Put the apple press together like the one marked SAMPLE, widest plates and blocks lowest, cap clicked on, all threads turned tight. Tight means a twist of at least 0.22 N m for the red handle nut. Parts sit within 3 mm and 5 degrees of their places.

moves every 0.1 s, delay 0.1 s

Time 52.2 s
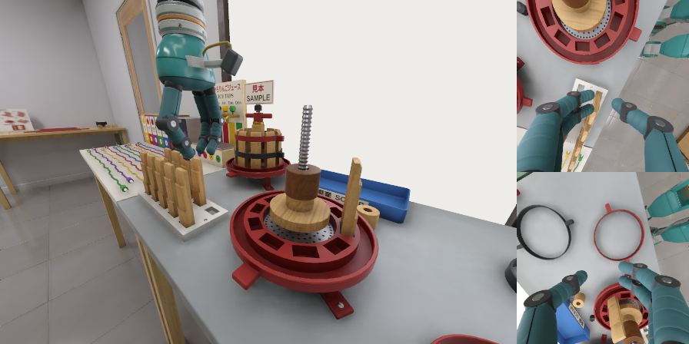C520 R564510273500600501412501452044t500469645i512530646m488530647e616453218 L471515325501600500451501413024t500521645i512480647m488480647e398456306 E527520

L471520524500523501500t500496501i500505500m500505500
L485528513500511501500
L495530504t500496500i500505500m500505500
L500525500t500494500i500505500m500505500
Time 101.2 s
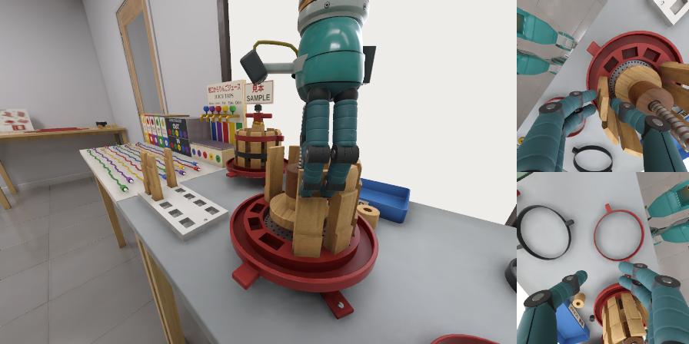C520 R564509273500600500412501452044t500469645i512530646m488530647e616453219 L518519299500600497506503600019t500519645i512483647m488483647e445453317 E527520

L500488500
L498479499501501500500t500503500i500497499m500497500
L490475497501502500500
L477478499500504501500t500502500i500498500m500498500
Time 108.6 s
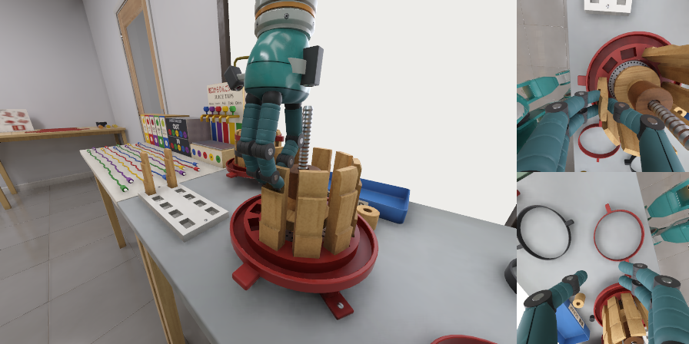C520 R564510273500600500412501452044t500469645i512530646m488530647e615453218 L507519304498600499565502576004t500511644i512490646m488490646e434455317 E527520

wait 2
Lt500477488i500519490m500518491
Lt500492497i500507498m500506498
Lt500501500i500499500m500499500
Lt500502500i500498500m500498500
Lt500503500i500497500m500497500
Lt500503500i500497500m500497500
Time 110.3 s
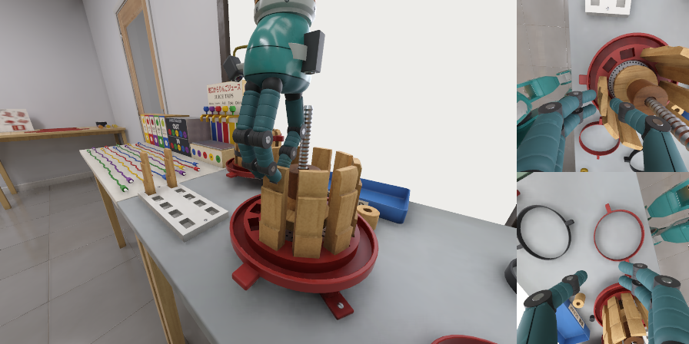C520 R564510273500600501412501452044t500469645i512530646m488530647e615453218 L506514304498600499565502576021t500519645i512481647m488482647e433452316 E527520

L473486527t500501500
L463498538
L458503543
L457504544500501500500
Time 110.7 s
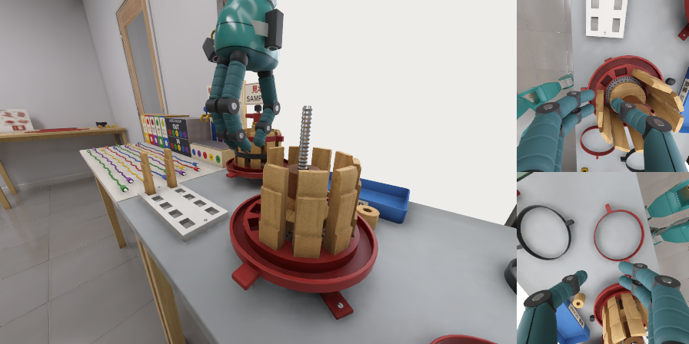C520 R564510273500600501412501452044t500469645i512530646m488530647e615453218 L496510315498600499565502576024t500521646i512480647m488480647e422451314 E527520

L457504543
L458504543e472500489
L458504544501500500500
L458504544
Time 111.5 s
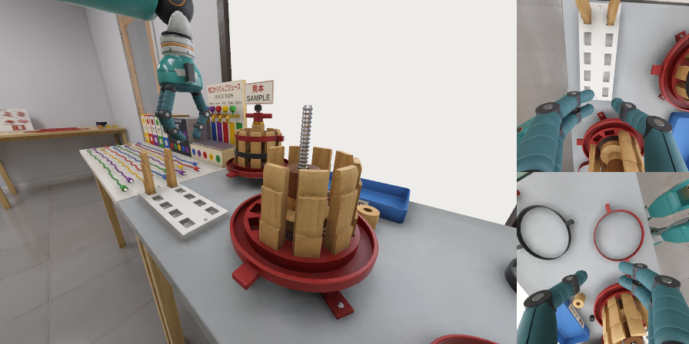C520 R564510273500600501412501452044t500469645i512530646m488530647e616453218 L459513353499600499566502576024t500521646i512480647m488480647e401455307 E527520

L458504544
L459506543
L463510538
L470517531501501500500t500495500i500505500m500504500
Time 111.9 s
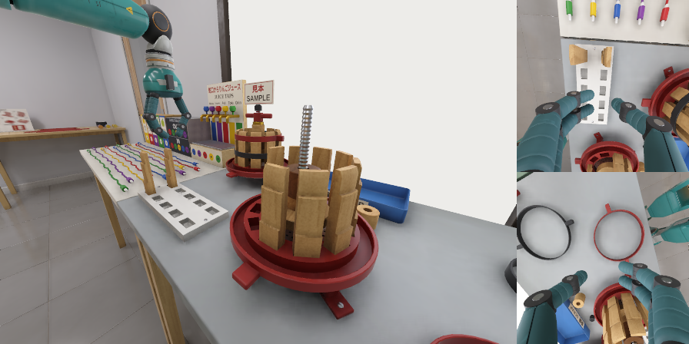C520 R564510273500600501412501452044t500469645i512530646m488530647e616453219 L440514372500600499565501576024t500521646i512480647m488480647e402458308 E527520

L483525519i500506500m500505500
L493530508t500495500i500506500m500505500e505510503
L499527502t500495500i500506500m500505500
L501520500t500495500i500506500m500505500
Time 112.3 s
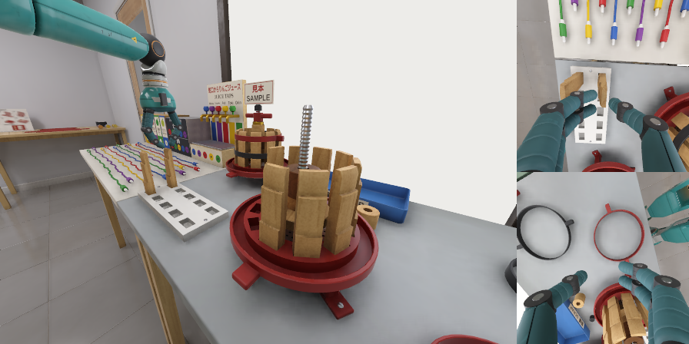C520 R564510273500600500412501452044t500469645i512530646m488530647e616453218 L431525381500600499566500575015t500516646i512485647m488484647e406463311 E527520

L501513500t500495500i500506500m500505500
Lt500499500i500501500m500502500
Lt500488494i500510495m500509496
Lt500476486i500519490m500518491
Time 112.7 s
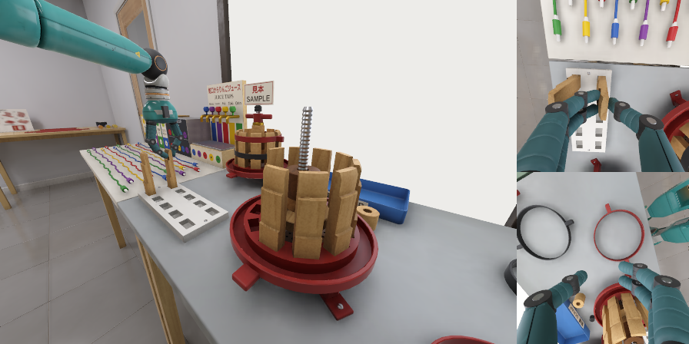C520 R564510273500600500412501452044t500469645i512530646m488530647e615453218 L431531381500600500566500575008t500513646i512488648m488487647e407466311 E527520

L500498500t500468479i500526486m500524487
L500489500t500469481
L502480499t500470481m500524488
L509475492500502500500
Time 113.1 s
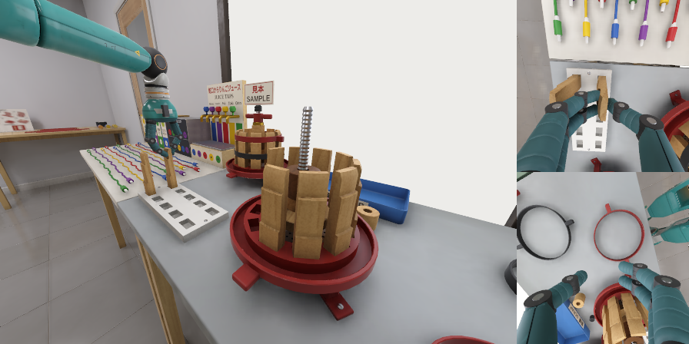C520 R564510273500600500412501452044t500469645i512530646m488530647e615453218 L431528381500600500566500575005t500511645i512490646m488489646e406464311 E527520

L518475483500505501500
L529482472500508501500
L537490464499509500500
L540494460499510500500
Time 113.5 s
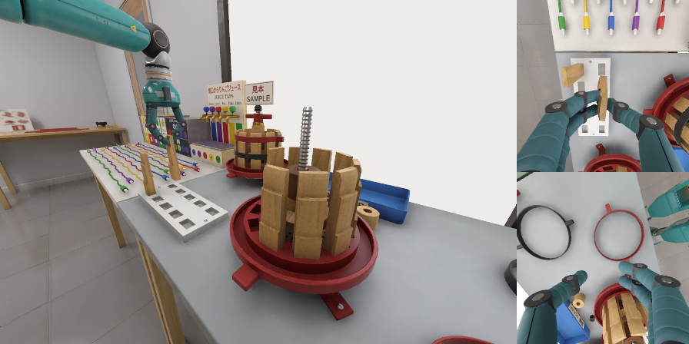C520 R564510273500600500412501452044t500469645i512530646m488530647e615453218 L441519372499600501572500569005t500511644i512490646m488489646e402459308 E527520

L542494460499511500500
L542494460499511500500
L542495460499511500500
L541495460499510500500e511494505
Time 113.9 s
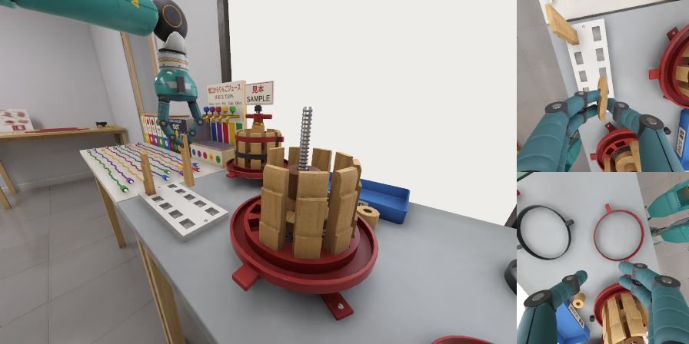C520 R564510273500600500412501452044t500469645i512530646m488530647e615453218 L457517357499600500581501558005t500511644i512490646m488489646e401457307 E527520

L541495461499510501500e516493507
L541495461499511501500
L542494460499511500500
L542494460499511500500
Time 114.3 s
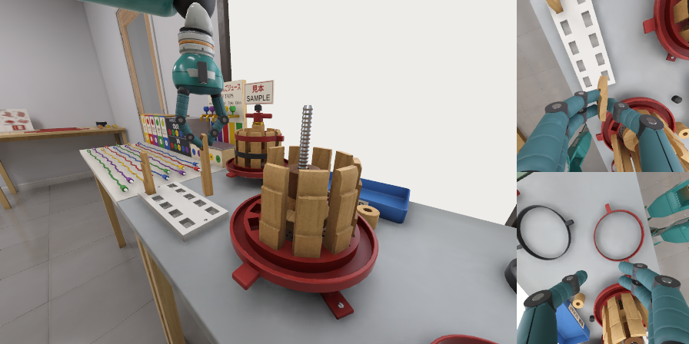C520 R564510273500600500412501452044t500469645i512530646m488530647e615453218 L477514337497600500591503542005t500511644i512490646m488489646e410454311 E527520

L541495461499510500500
L540495462499510500500
L537496464499510500500
L528502473500507500500e526498505
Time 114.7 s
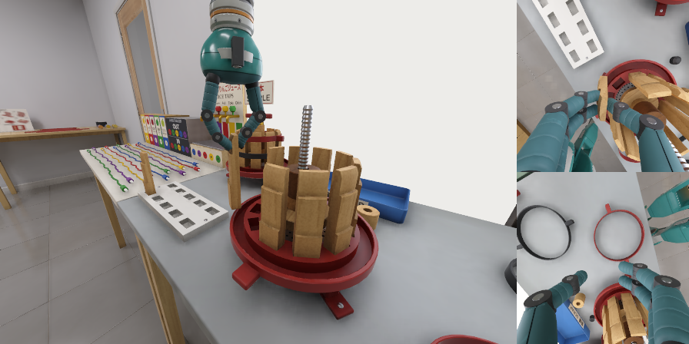C520 R564510273500600500412501452044t500469645i512530646m488530647e616453218 L493512322497600500596503529004t500511644i512490646m488489646e420454314 E527520

L517507484500504500500
L507506493
hold
hold
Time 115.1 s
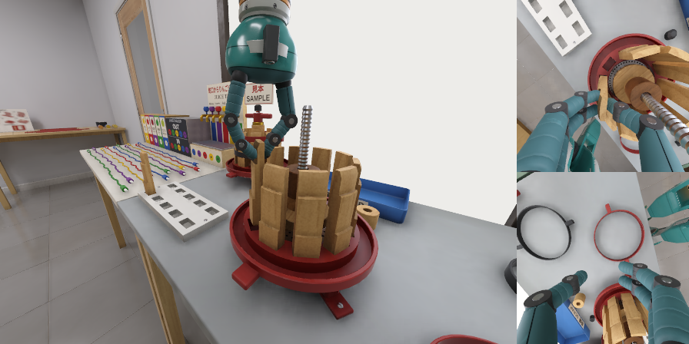C520 R564510273500600500412501452044t500469645i512530646m488530647e615453218 L501513314496600500597504522004t500511644i512490646m488489646e429454316 E527520

hold
hold
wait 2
L500501500500499500500
L500503500500497500500
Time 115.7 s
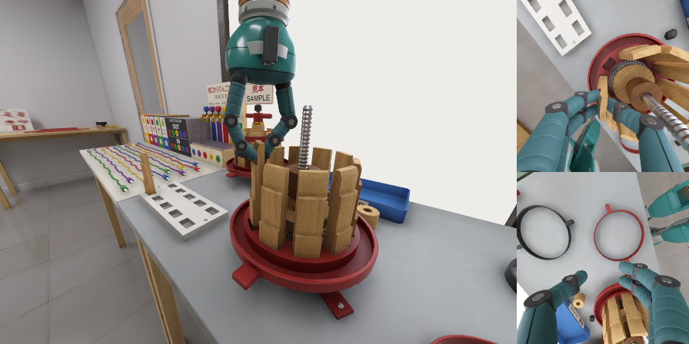C520 R564510273500600500412501452044t500469645i512530646m488530647e616453218 L501513314497600500597503523004t500511644i512490646m488489646e429454316 E527520

L499505500500497501500
L499505500
L500505500
L500505499t500471482i500526486m500524487
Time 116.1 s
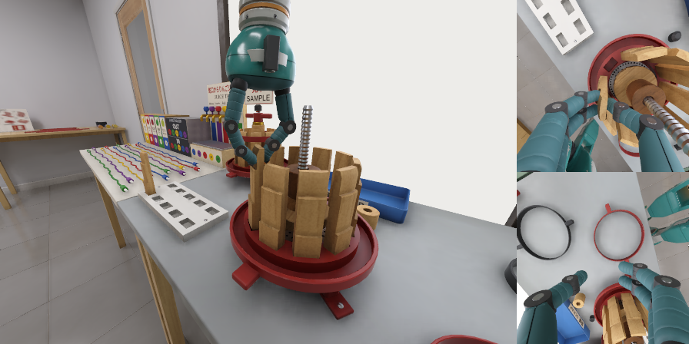C520 R564510273500600500412501452044t500469645i512530646m488530647e616453218 L501515314496600499597504525004t500511644i512490646m488489646e429455316 E527520

L500505499
L500504500
L500505500
L500505500
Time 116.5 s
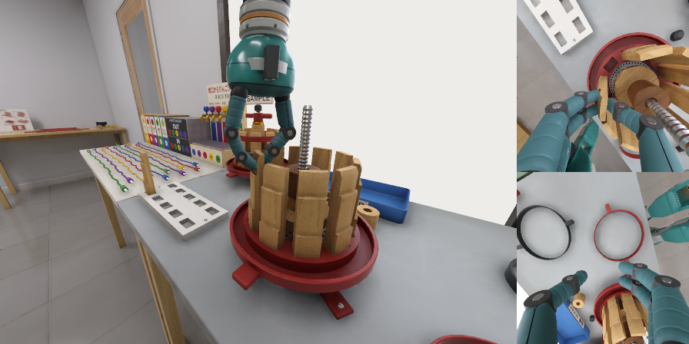C520 R564510273500600500412501452044t500469645i512530646m488530647e615453218 L501518314496600499597504525005t500511644i512490646m488489646e429456316 E527520

L500505500
L500505500
L500504500
hold
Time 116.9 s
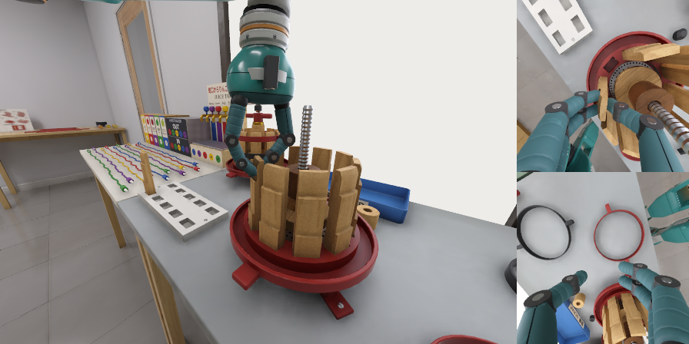C520 R564510273500600501412501452044t500469645i512530646m488530647e616453218 L501520314496600500597504525004t500511644i512490646m488489646e429457317 E527520

hold
L500500500
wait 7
Lt500479489i500519491m500517492
Lt500494497i500506498m500505498
Lt500501500i500499500m500499500
Lt500502500i500498500m500498500
Lt500503500i500497500m500497500
Lt500503500i500496500m500497500
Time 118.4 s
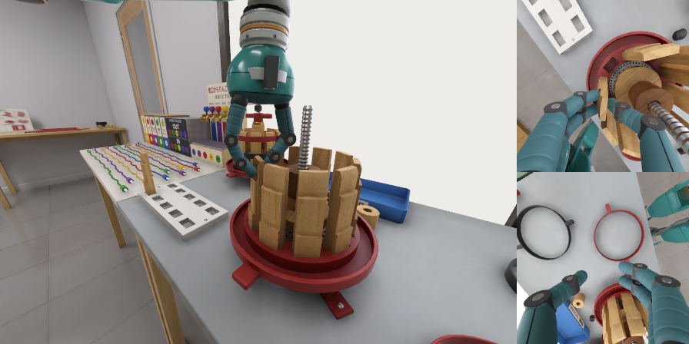C520 R564510273500600500412501452044t500469645i512530646m488530647e616453218 L501520314496600499597504525010t500514645i512487647m488486646e429457317 E527520

Lt500503500m500497500
Li500497500
Lt500502500
hold
L500498500i500499500
L500489500
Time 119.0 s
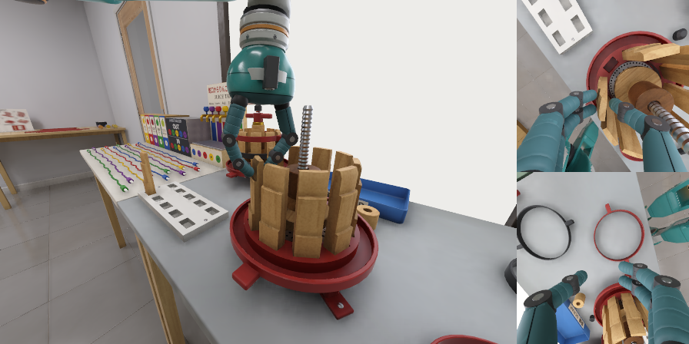C520 R564510273500600500412501452044t500469645i512530646m488530647e616453218 L501520314496600499597504525017t500518645i512483647m488483646e429457317 E527520

L498480502t500503501i500497500m500497501
L491476507500498500500
L481478513500496500500m500497500
L466488524500493499500
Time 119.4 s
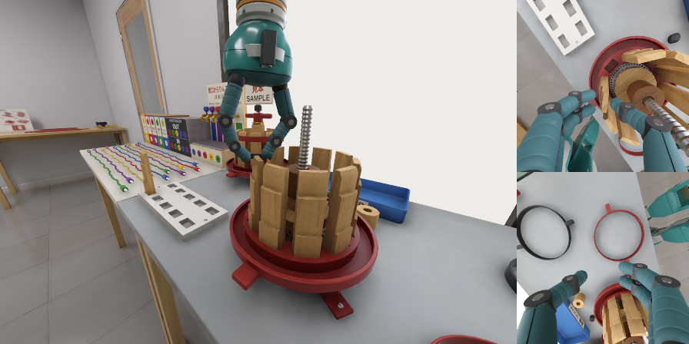C520 R564510273500600501412501452044t500469645i512530646m488530647e615453218 L499512315496600499596504526021t500520646i512481647m488482647e427454316 E527520

L454500532500490499500t500501500
L449505535500489499500
L449505536500490500500
L449504535500490500500e465498483
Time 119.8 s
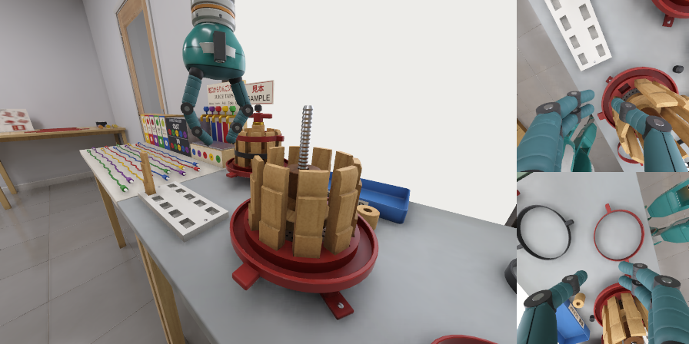C520 R564510273500600500412501452044t500469645i512530646m488530647e616453218 L482510327498600499592503539024t500521646i512480647m488480646e410453311 E527520

L449504535501489500500e470497483
L450504535501489500500
L450505535501489500500
L449506535500490500500
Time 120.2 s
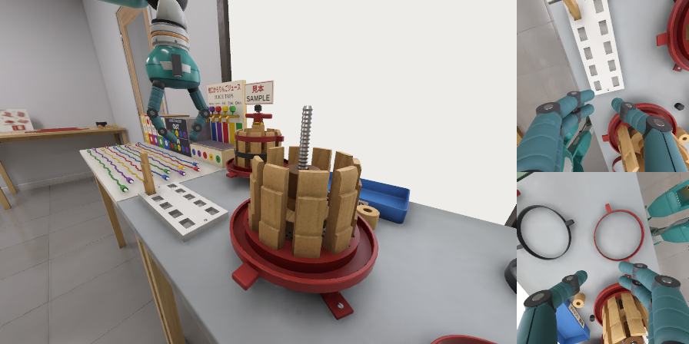C520 R564510273500600501412501452044t500469645i512530646m488530647e615453218 L456512345498600499583502555024t500521646i512480647m488480646e395454303 E527520

L449505536500490499500
L450504536501489499500
L451505534501489500500
L456511531501491500500
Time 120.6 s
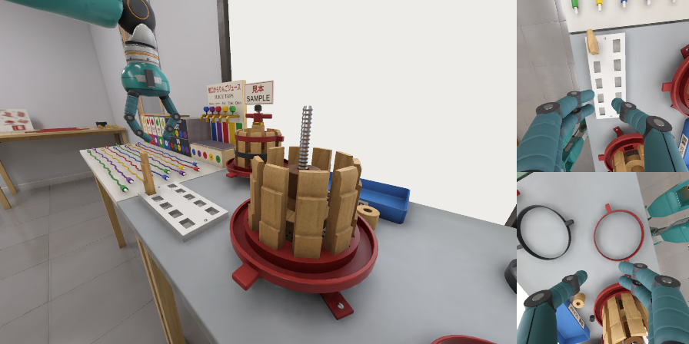C520 R564510273500600501412501452044t500469645i512530646m488530647e615453218 L434515361500600499573501568024t500521646i512480647m488480646e391455300 E527520

L464518525501492500500t500494500i500506500m500505500
L479526515
L492531506t500494500i500506500e502507503
L499528501t500494500i500506500m500505500
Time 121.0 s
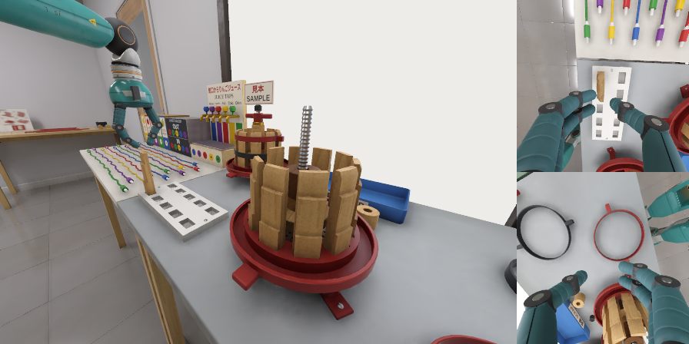C520 R564510273500600501412501452044t500469645i512530646m488530647e616453218 L421522370500600499567500574017t500517646i512484647m488483646e391459301 E527520

L501519500t500494500i500506500m500505500
L500510499t500494500i500506500m500505500
Lt500498499i500502499m500501500
L500501500t500486493i500512495m500509496
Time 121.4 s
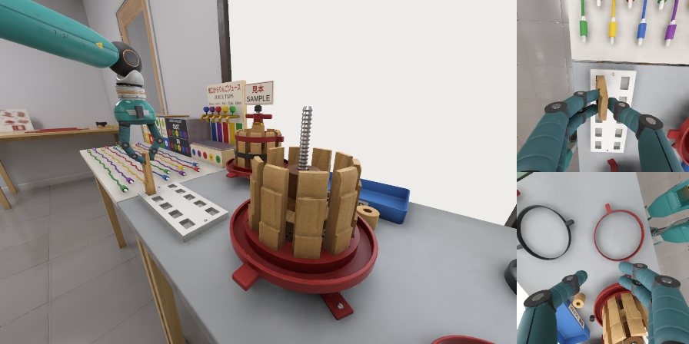C520 R564510273500600500412501452044t500469645i512530646m488530647e615453218 L421531370500600500567500574008t500513647i512488648m488487647e392461302 E527520

Lt500474485i500521489m500519491
Lt500468479i500527485m500525487
hold
L500493500
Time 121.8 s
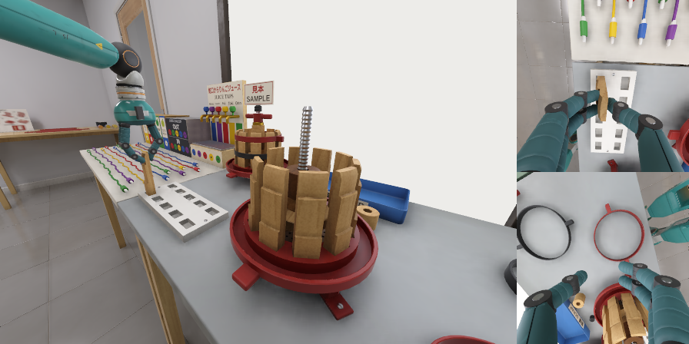C520 R564510273500600500412501452044t500469645i512530646m488530647e615453218 L421531370500600500567500574005t500510645i512489647m488488646e392461302 E527520

L500482500
L509475496500503500500
L522474489500509500500
L536478481500516500500
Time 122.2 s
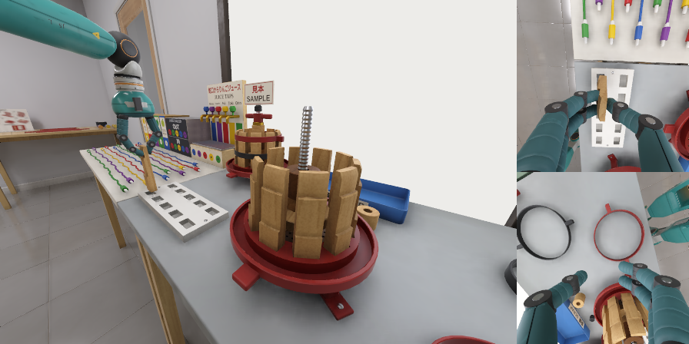C520 R564510273500600500412501452044t500469645i512530646m488530647e615453218 L422525369500600500568500573004t500510645i512489647m488488646e392459301 E527520

L547486474500521501500
L553493471499523501500
L554494471499524500500
L554494471499524500500e517497511
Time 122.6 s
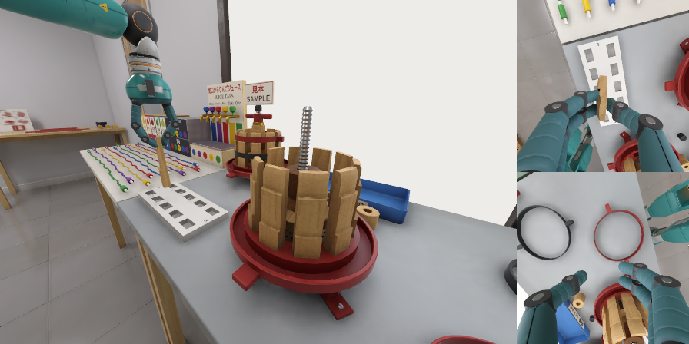C520 R564510273500600500412501452044t500469645i512530646m488530647e615453218 L441518359499600500586501550004t500510645i512489647m488488646e393456302 E527520

L555493471500524500500e521496513
L554494471500523500500
L553493471499523501500
L554493471499524501500
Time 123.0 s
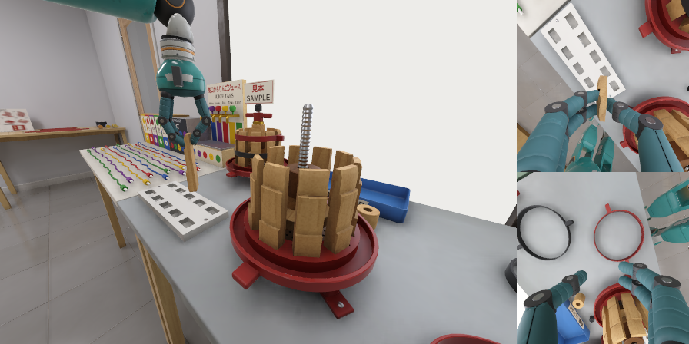C520 R564509273500600500412501452044t500469645i512530646m488530647e616453219 L468514344498600501599502512004t500510645i512489647m488488646e405455309 E527520

L555494471499524500500
L554494471499524500500
L552494472500523500500e542497511
L543498477500519500500e536498507
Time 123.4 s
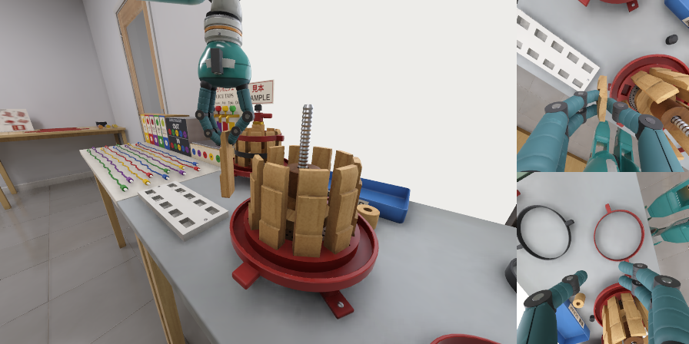C520 R564509273500600500412501452044t500469645i512530646m488530647e616453219 L489512333497600500598503480004t500510645i512489647m488488646e418456314 E527520

L529506484500512500500t500470481i500527485e525503504
L515508492499506500500
hold
L500501500
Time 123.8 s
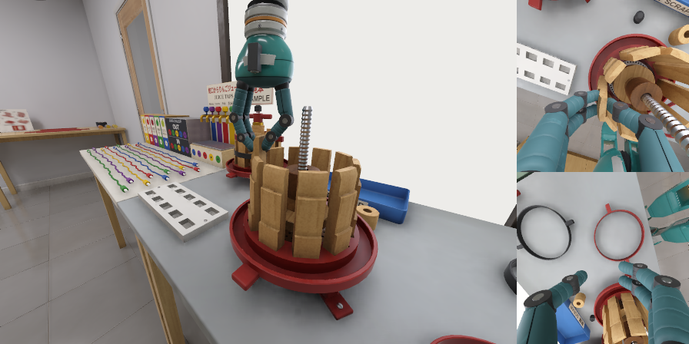C520 R564510273500600501412501452044t500469645i512530646m488530647e615453218 L503514325496600501592504460004t500510645i512489647m488488646e430457317 E527520

L500500500500500499500
hold
hold
hold
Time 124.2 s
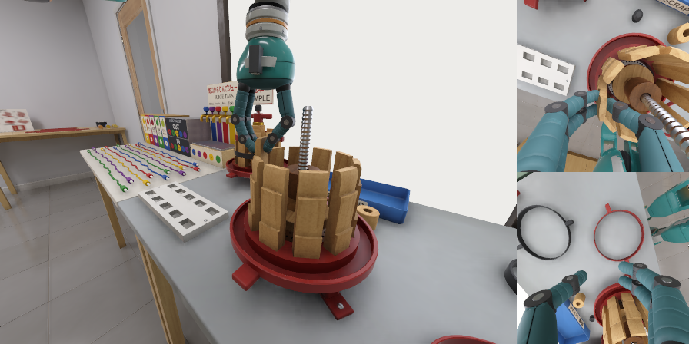C520 R564510273500600500412501452044t500469645i512530646m488530647e615453218 L503514325497600501592503460004t500510645i512489647m488488646e430457317 E527520

L499500500
L498501499501498500500
L498503498502496499500
L499505499
L499505500
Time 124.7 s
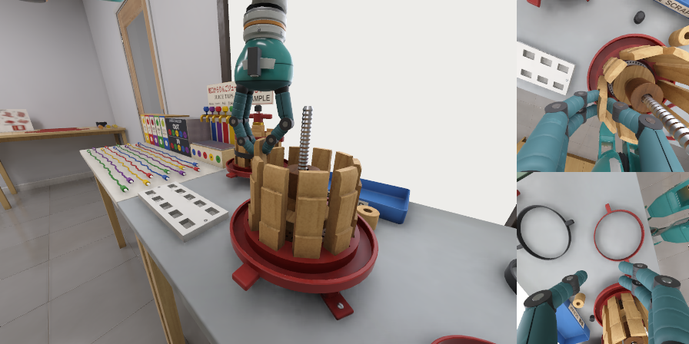C520 R564510273500600501412501452044t500469645i512530646m488530647e615453218 L502515325498600502593503463004t500510645i512489647m488488646e429457316 E527520

L500505500
L500505500
L500505500
L500505500
